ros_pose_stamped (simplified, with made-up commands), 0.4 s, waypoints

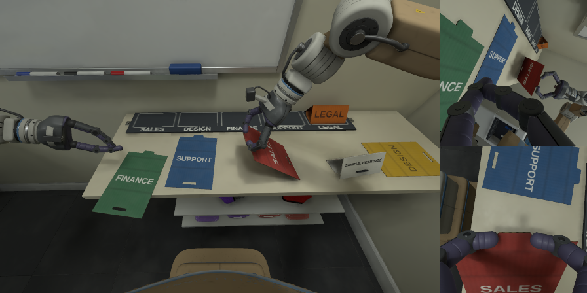R 421 -71 900, -5 46 -88, 100 9 0, 33, tips 0 -24 130, 0 25 131. L 433 308 895, 26 -88 -41, 44 -27 86, 0, tips 0 -27 136, 0 -34 156. Base. Head 0 50. Camera 113 2 1238, 64 0 -77, 0 -100 0
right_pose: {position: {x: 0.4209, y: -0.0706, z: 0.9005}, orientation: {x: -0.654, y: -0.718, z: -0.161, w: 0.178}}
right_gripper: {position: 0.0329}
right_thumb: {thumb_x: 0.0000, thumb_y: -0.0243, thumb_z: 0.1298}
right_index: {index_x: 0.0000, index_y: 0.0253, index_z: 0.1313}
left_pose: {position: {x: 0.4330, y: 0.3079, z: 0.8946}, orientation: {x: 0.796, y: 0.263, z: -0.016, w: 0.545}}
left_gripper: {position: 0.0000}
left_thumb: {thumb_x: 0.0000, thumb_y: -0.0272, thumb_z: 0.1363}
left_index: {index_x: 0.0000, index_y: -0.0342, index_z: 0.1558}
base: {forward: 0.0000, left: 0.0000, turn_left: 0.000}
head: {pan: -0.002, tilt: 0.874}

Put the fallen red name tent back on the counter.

right_pose: {position: {x: 0.4200, y: -0.0608, z: 0.8379}, orientation: {x: -0.667, y: -0.734, z: -0.084, w: 0.090}}
right_gripper: {position: 0.0172}
right_thumb: {thumb_x: 0.0000, thumb_y: -0.0213, thumb_z: 0.1280}
right_index: {index_x: 0.0000, index_y: 0.0183, index_z: 0.1283}
left_pose: {position: {x: 0.4328, y: 0.3070, z: 0.8948}, orientation: {x: 0.796, y: 0.264, z: -0.015, w: 0.544}}
left_thumb: {thumb_x: 0.0000, thumb_y: -0.0326, thumb_z: 0.1322}
left_index: {index_x: 0.0000, index_y: -0.0221, index_z: 0.1554}
base: {forward: 0.0004, left: 0.0000, turn_left: 0.000}
head: {pan: -0.003, tilt: 0.874}
